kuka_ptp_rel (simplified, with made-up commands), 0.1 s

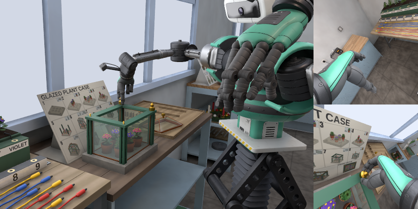R joints 95 68 -99 109 60 -108 126, 436 -398 211, -1 0 -100, 2 -100 0, 18, tips 14 29 124, 24 63 125, 7 61 124, -10 43 56, -22 41 51. L joints 67 122 -35 120 99 -80 32, 299 485 450, 0 1 -100, -91 -42 0, 96, tips 15 12 123, 21 -106 124, 4 -106 125, -13 -107 122, -28 -104 102. Torso joints 368. Base. Camera 528 887 550, -19 -95 -26, -98 18 5

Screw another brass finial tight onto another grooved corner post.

R: PTP_REL {A1 0.24, A2 1.75, A3 0.03, A4 2.00, A5 -1.71, A6 2.28, A7 -4.53}
R: GRIP(20.5)
R: SET_thumb({thumb_x -0.4, thumb_y -0.9, thumb_z 0.2})
R: SET_index({index_x -0.1, index_y 1.7, index_z 0.2})
R: SET_middle({middle_x 0.0, middle_y 1.5, middle_z 0.2})
L: PTP_REL {A1 0.04, A2 0.03, A3 -0.07, A4 -0.02, A5 0.02, A6 0.03, A7 -0.06}
